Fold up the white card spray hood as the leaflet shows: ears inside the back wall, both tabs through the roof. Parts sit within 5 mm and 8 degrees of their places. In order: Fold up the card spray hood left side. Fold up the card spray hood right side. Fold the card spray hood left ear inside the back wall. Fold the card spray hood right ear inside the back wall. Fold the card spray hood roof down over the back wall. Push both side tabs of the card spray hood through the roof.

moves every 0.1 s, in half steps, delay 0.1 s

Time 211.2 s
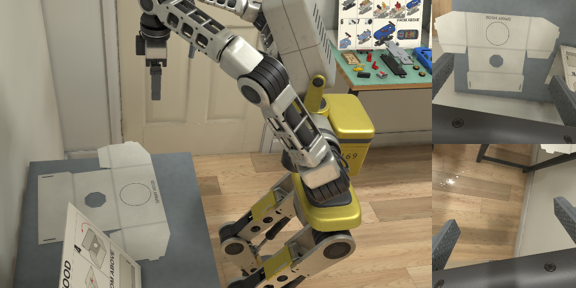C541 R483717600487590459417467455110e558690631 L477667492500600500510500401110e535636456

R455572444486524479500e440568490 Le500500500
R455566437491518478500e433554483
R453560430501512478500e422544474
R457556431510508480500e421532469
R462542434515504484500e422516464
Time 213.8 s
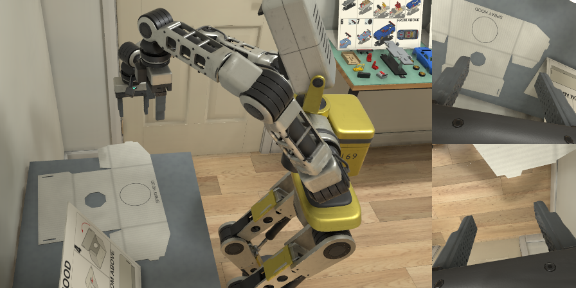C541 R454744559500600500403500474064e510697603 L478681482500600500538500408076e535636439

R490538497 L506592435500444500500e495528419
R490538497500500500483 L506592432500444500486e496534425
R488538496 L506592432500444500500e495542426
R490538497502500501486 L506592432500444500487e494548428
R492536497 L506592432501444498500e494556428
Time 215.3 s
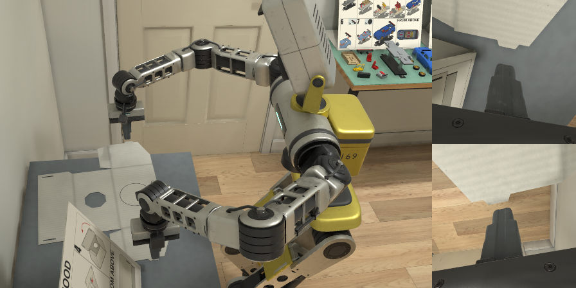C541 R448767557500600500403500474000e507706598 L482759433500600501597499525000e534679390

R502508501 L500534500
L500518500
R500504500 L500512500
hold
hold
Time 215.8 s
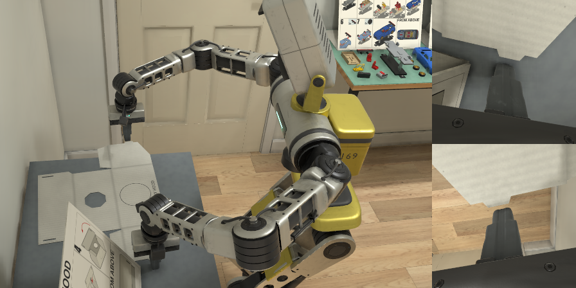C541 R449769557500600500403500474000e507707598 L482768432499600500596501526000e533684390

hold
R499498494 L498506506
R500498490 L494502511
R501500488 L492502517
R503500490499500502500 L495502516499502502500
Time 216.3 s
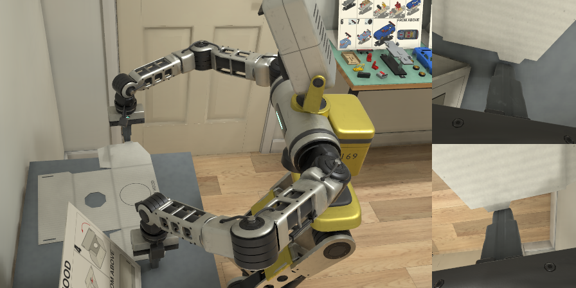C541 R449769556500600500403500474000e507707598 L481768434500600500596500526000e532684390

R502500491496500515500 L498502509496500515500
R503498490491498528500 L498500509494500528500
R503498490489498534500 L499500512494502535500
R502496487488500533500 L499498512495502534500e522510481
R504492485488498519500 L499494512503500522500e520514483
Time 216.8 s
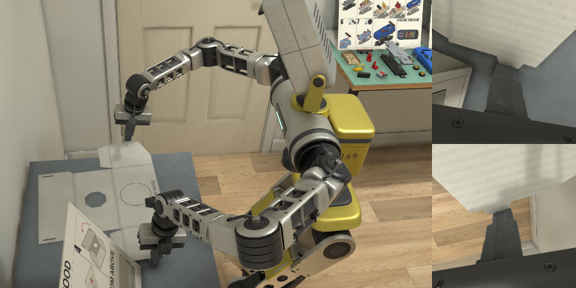C541 R449768556479598496406479475000e512707605 L481767434479598493594522525000e534683389

R504486485486498505500 L499488512510502510500e519508484
R502480484480498497500 L496480512518502506500
R505476484476498495500 L496474515524502505500
R506470482478498493500 L495466516524502505500
R507464478479498494500 L496460519521502506500
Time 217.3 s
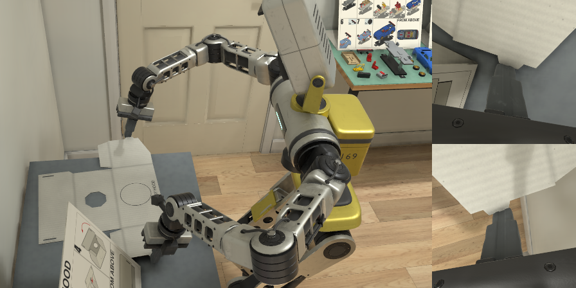C541 R449763555476595483406472479000e517707610 L481763435471596503592527529000e541685384

R507458470482498494500 L492456527518502506500
R508456469486498495500 L493458530515502504500
R503470482 L494472518
R502488494497498500500
hold
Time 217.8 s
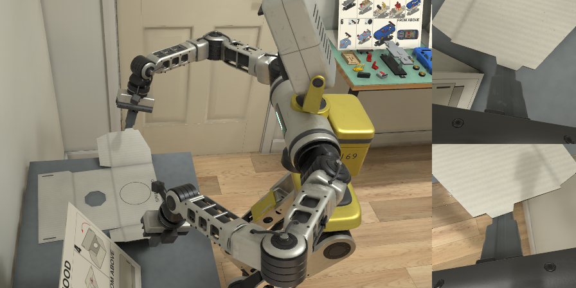C541 R450753550479594472405473481000e517705611 L480754440468594514591526531000e545684382

hold
R504484488496500499500 L497484518503500502500
R508470476492502497500 L492468537508500503500
R511464466492502497500 L489464544509500502500
R509468457491500498500 L487468545509500502500
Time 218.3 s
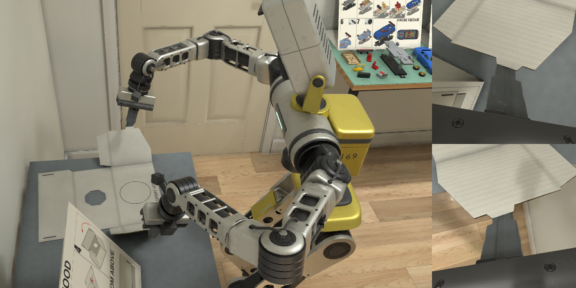C541 R452749546480593469405474483000e517704611 L479749445467593517591527532000e544683382

R511476448488500499500 L485476551510500503500e477482518
R515484444485500496500 L484484558515500504500
R516492442479500494500 L486492559521500506500
R516498442473498492500 L485498556528500509500
R516506442467498490500 L485504556533500510500
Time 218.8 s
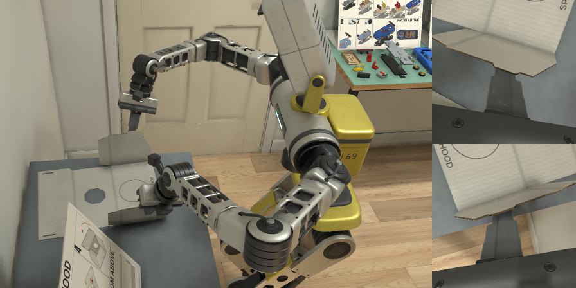C541 R455744531483588455404475486000e515705608 L474744460463588531590525536000e538681387

R515514444467500490500 L485512556531500508500
R512520447479500494500 L487520555521500506500
R511524451493500500500 L487524550
R512526454 L488526546
R511530458 L489530542e463508532
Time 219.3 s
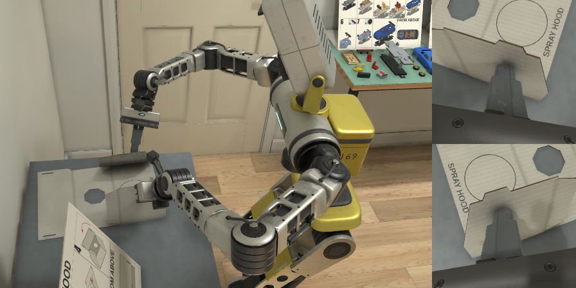C541 R459749517488579440403477490000e513711605 L471749475459579546589523540000e532687390

R509532464 L491532536e468512529
R507532470 L493534530e476514522
R507530478 L494528521
R504522485 L498522513
R503514492 L498516509
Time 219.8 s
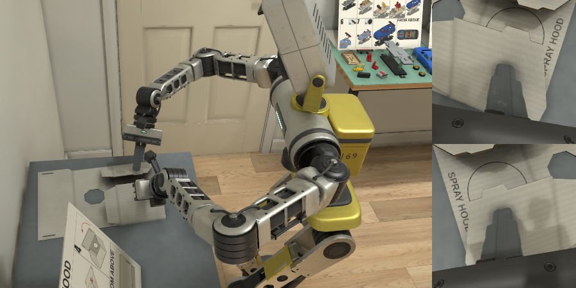C541 R461757508488579440403477490000e511715600 L468757483459579546589523540000e524690397

R501510496 L499510504
L499504502
R501504498
hold
hold
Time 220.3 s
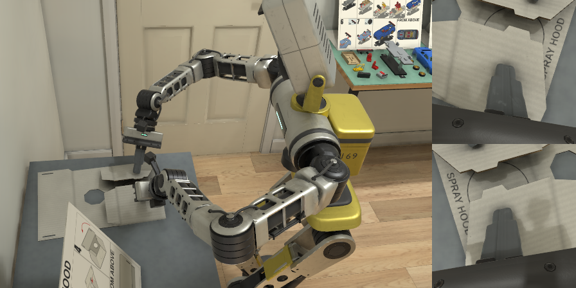C541 R462758508487579440403477490000e511716599 L468759484459579546589523540000e523692399

hold
R500502500
hold
hold
hold
hold
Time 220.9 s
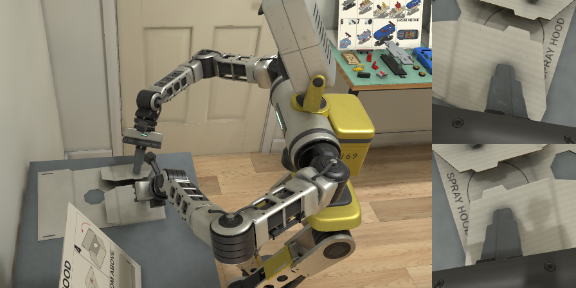C541 R462759508488579440403477490000e511716599 L468759484459579546589523540000e523692399

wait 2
R499494504 L501494496
R498486509 L502484491
R494474518 L505474484
R492464527 L506466475
R491460536 L509462464
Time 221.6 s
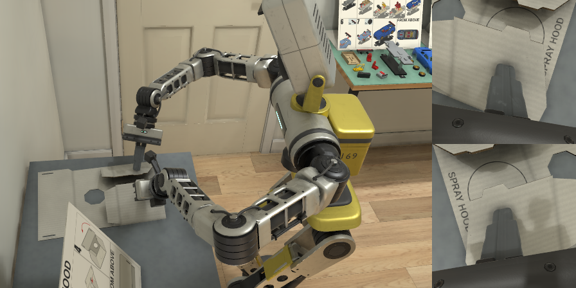C541 R461755511488579440403477490000e512714602 L469754481459579546589523540000e526689395

R488464543 L511464456
R487468548502500501500 L511468451498500499500
R486472552504500501500 L513472450494500498500e538478473
R486478552513500502500e506474515 L513478450486502495500
R486482549524500505500 L514482451478502493500
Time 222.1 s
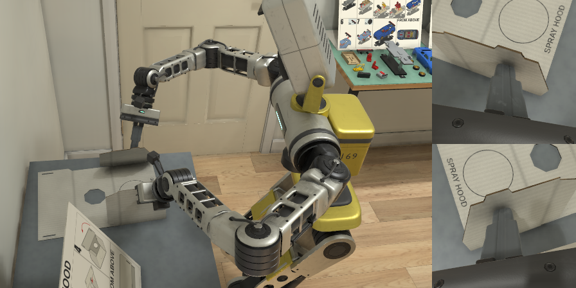C541 R458746522487580441403477490000e515710606 L472746470459580545589523540000e535685388

R488482546527500508500 L511484451475500494500
R488484543525504504510 L508484456476496492510
R479478524516520495507 L494478471487480488507
R473474502509538484500 L479474484499460482503
R469474494507552478500 L470474490507448478500
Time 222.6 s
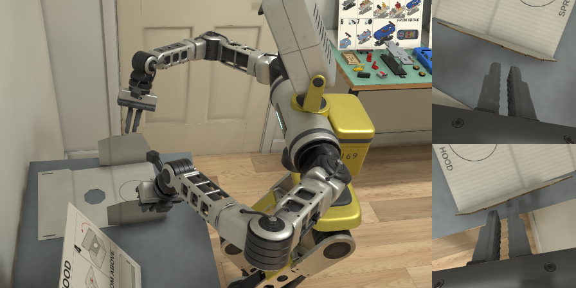C541 R454741533483590459403477491010e513703606 L474741458464589527588523541008e538679388

R466474492505558476513 L466474492508442476509
R468482489505560476500 L465482494508442476500
R470492487505560474508 L465492496508442476508
R469500484505560474500 L467502498506440475500e466488539
R470504483505558476507 L467504500506440475507e466490542
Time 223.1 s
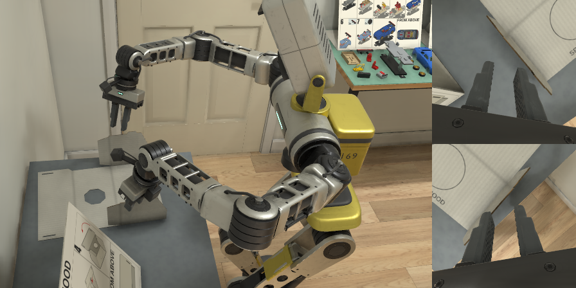C541 R444735530487596474412501548025e502697591 L464735456476596516552499585025e528674398

R470506483505558476500 L466504502508442476500e467498540
R470506483506560475512 L466506499508442476512e467504540
R472504481506560475500 L466506499508440476500e469504542
R473504482505556476500 L468506503507442478500
R476504485503546482500 L473504502506454482500
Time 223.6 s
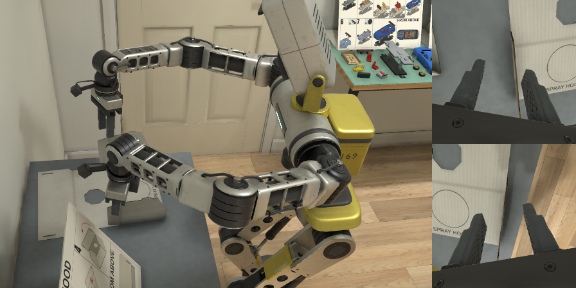C541 R437737526498599483449514585044e496694576 L456737456489598514502486599044e520674407

R484504488502534487500 L482502501504468488500
R494500495502518494500 L492500501502484494500
L497500500
R499500502 L500500500500500500500
hold
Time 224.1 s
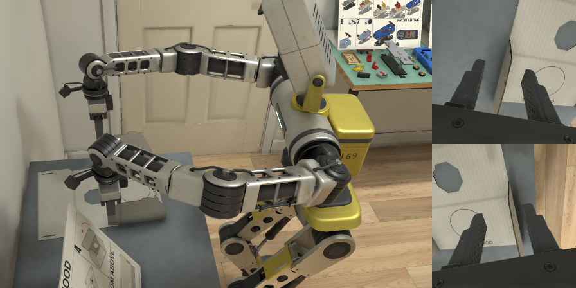C541 R434737523504599485475516596044e494692565 L451737456496599515475484595044e516676413

hold
hold
R498510503504500501494 L496510509502500501494
R497520508507500500480 L491520518502500501480
R498530503 L494530515
R500534500 L498532509
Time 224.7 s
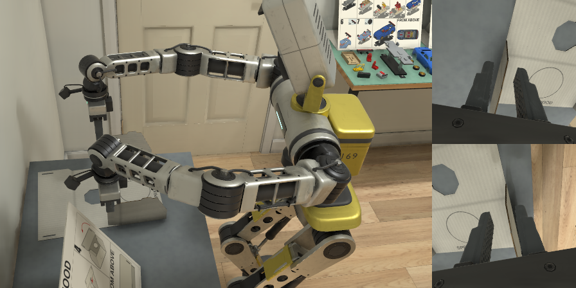C541 R433740524503599488475513596024e494694564 L450740459496599516475483595024e515678415

R500528497 L499528504
R500518497502500501476 L499520504500500500476
R501510498 L499510502
R502506501500500500500
R500506500
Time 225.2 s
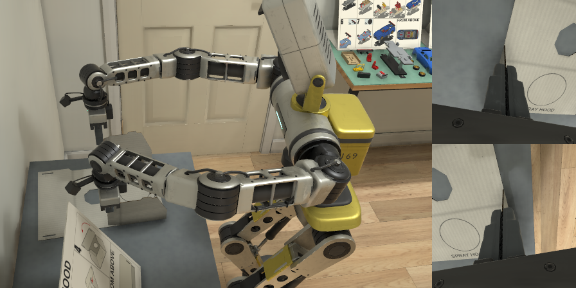C541 R433745524503599489474512596001e494696564 L450745459496599516475483595001e514680415

R501506498500498500500 L499504502500502500500
R502506497499484502500 L499504504500516503500
R503504492498468503500 L500504507499532504500
R508504489498450506500 L500502510498552509500
R512504484498434509500 L502502514497568510500
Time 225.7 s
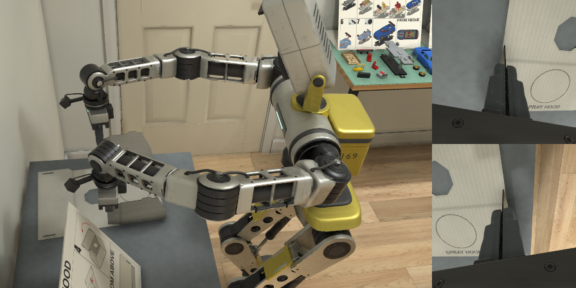C541 R433745523503599488463512592001e494696564 L450745460496599516487483598001e514680415

R516504482497426508500 L506502515496576512500
R520504483496422509500 L510502513498582513500
R525504484496418509500 L513502510498584513500
R525504486496418509500 L516502509496584512500
R527504488496420509500 L518502506496584512500e504502491
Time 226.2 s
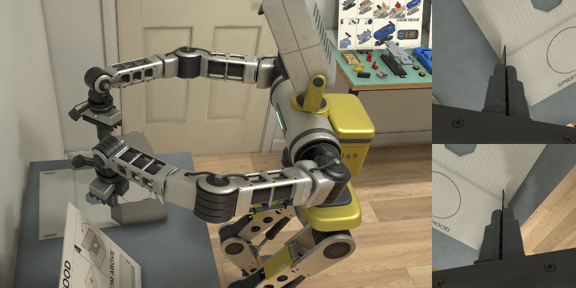C541 R438744519503599489412508547001e495696567 L452744464495599516555489583001e514682415

R527504490496420509500 L520504503498584513500e509498484
R529504492497420508500 L524504498498586513500
R530506493497420508500 L524504495496586512500
R531506498496420509500 L526506492495586514500
R529506502496420509500 L526506489496584512500
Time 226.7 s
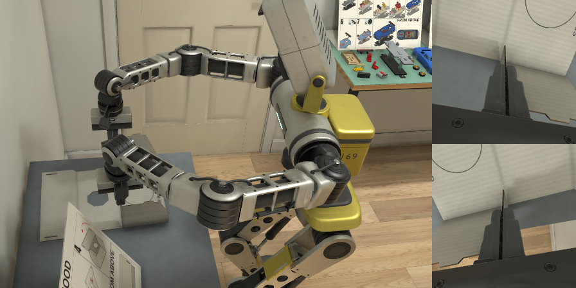C541 R445744516502599489404499474001e496697572 L457744465496598517598501518001e516683411

R528506503497424508500 L524506485496580512500
R526506502498428506500 L523506482496576512500
R524506501498438506500 L522506481496568509500
R522506501499450504500 L517506480495556506500
R518506499499464502500 L512506484496540505500
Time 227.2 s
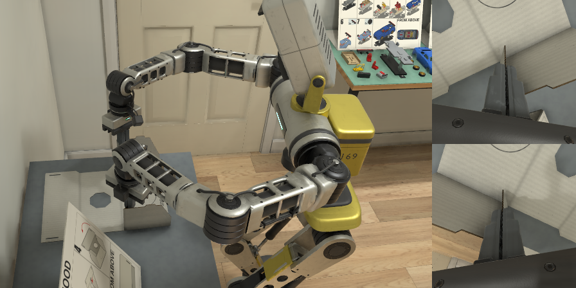C541 R452744517502599488442491419001e497698579 L463744462496598517584513448001e519685405

R515506496499478502500 L511506486498526503500
R515506494 L510504487499514502500
R513506492 L507504488498506499500
R513504492500502497500 L506504489498504499500e502496497
R512504491500506497500 L506504489498500499500e504494495
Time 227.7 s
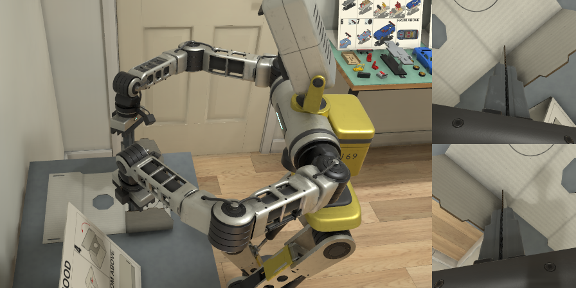C541 R456744516501599488457490410001e498699580 L466744459497598517570514430001e521686401

R511504488500516497500 L503504492500488497500e501496498
R508504486499530494500 L501504496499474494500
R503504482499554492500 L494504498500452490500
R497504480500574490500 L490502500500430487500
R493504482501584488500 L486502499501418486500
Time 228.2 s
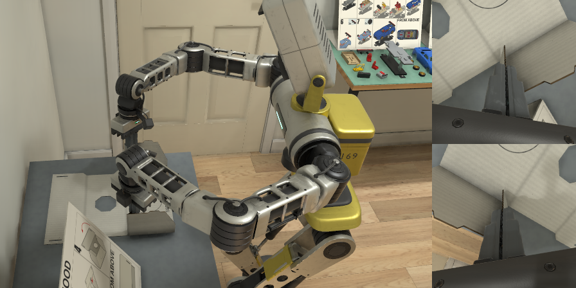C541 R458744513501599488430492429001e497699578 L466744458498598517587511451001e522684402

R491504486501586488500 L484504498501418486500
R491504488500578490500 L485504496500424487500
R490504493499568492500 L486504495498434489500e494490511
R494506495500548493500 L489504494499452492500e497490508
R495506496501530496526 L494504495499470494526
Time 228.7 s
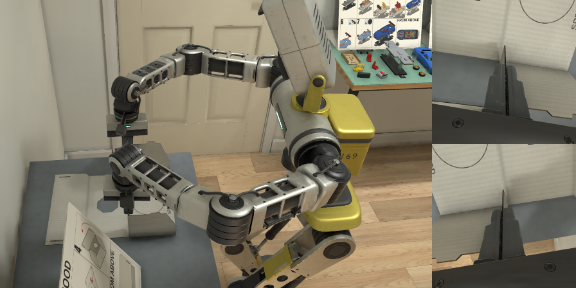C541 R455744510501599488401500487001e496699575 L462744458497598517599500513001e520683404

R498506499500516497500 L498504496500486497500
hold
R500498500
hold
hold
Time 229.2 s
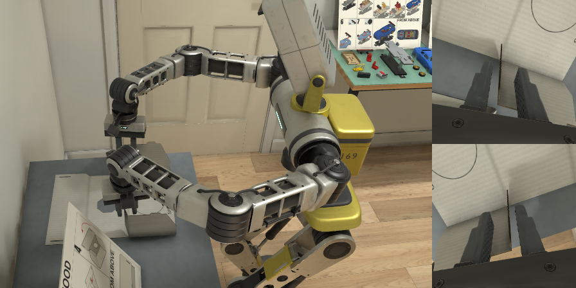C541 R455745510502599488400502501027e496699574 L462745457498599517597498526027e520683404

hold
R498480503 L501480498500498500505
R495460506498504499490 L506460502500494503500
R486458512492518494500 L519458524503482510500
R477468518486532489500 L535468551506470515500
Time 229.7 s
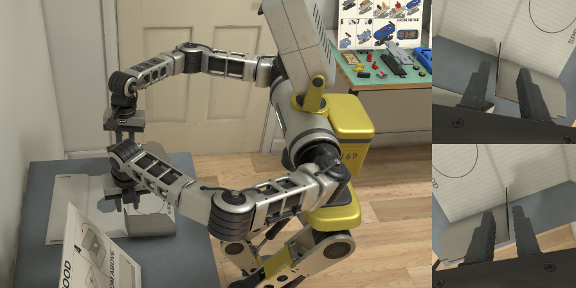C541 R453738511503599485400504507017e496696575 L464738459493598517595501532032e522679403

R466484519480544487500 L545484573509460522500
R458498519476552485494 L551498588511452526500
R458506519478552483500 L555506591512452524500
R460506517476550485497 L553506587512452524500
R458506519476552485500 L553506587511452526500e466486559
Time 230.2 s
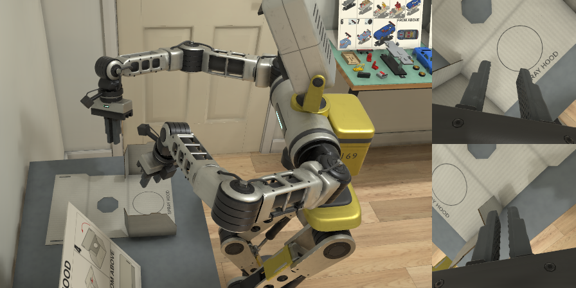C541 R444737516505594465413521544006e497698578 L476737480467593518575514565032e523673404

R456504522475554484494 L553504589512450527500e454496585
R456508519475554484500 L546512589512446527500
R456514515476552485500 L538522586512446527500
R457524511476554485500 L528536583514446528500
R460534503475554484500 L516546579514446528500
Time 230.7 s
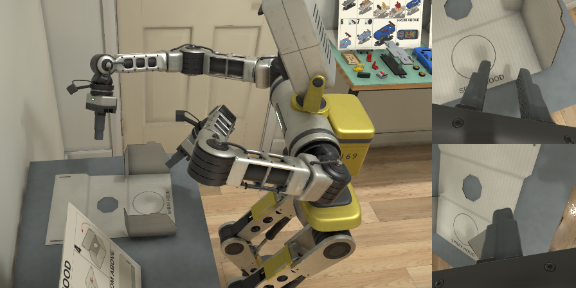C541 R432739520496583444449547572000e499703582 L488741504438579503531520593032e511672431

R463542500475554484500 L509550572514450528500
R464546498475554484500 L501550563512454527500
R464546498475554484500 L479550539510468523500
R463548500476554485500 L456550512508484516492
R461548499476554485500 L438548493507494510500
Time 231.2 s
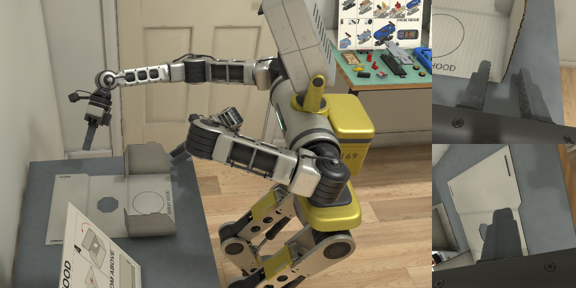C541 R421751521475570433498569572000e502713584 L486754519424562484488511599032e508687466

R463546500475554484500 L432548487506500509500
R470538500481546486500 L441540486504502508500e492536477
R477528500486532489500e504510498 L456530489504502505500e494534478
R487516500491518496500e501504498 L475518494e497518488
hold
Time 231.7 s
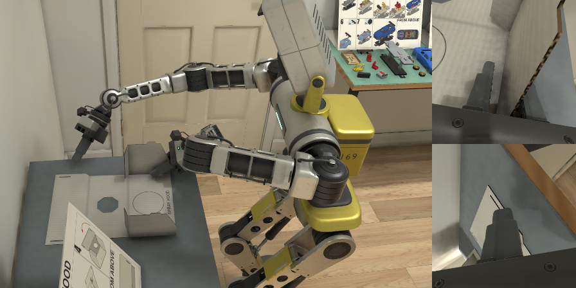C541 R413762520456561434534579551000e504720584 L471765516420558485486506599024e507696463

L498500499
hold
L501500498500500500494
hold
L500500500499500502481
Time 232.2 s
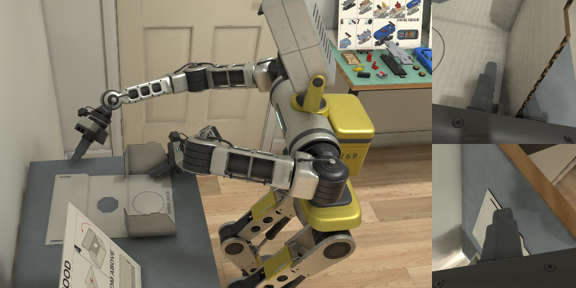C541 R413762521455561435534579551000e504721584 L471765516419558486487506599018e507696463

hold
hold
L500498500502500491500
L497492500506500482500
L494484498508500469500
